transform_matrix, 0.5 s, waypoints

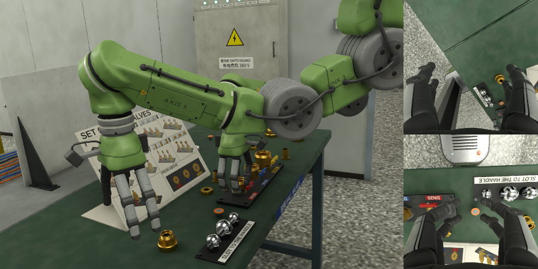R 380 43 102, 0 0 -100, 1 100 0, 36, tips 19 -26 146, 18 26 146, -18 27 147, -18 -26 146. L 414 433 215, 0 0 -100, 86 -51 0, 126, tips 18 74 147, 18 -74 147, -18 -74 147, -18 74 147. Base. Camera -11 891 532, 48 -83 -29, -88 -48 -8
right matrix: -1.000 0.011 -0.001 0.380 0.011 1.000 -0.003 0.043 0.001 -0.003 -1.000 0.102; gripper: 0.036; thumb: 0.019 -0.026 0.146; index: 0.018 0.026 0.146; middle: -0.018 0.027 0.147; ring: -0.018 -0.026 0.146
left matrix: 0.507 0.862 0.001 0.414 0.862 -0.507 -0.001 0.433 0.000 0.001 -1.000 0.215; gripper: 0.126; thumb: 0.018 0.074 0.147; index: 0.018 -0.074 0.147; middle: -0.018 -0.074 0.147; ring: -0.018 0.074 0.147
base: 0.000 0.000 0.000

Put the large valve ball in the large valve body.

right matrix: -0.864 -0.503 -0.001 0.377 -0.503 0.864 -0.006 0.083 0.004 -0.004 -1.000 0.108; gripper: 0.044; thumb: 0.019 -0.030 0.146; index: 0.018 0.030 0.146; middle: -0.018 0.030 0.147; ring: -0.018 -0.029 0.146
left matrix: 0.507 0.862 0.001 0.414 0.862 -0.507 -0.001 0.434 0.000 0.001 -1.000 0.214
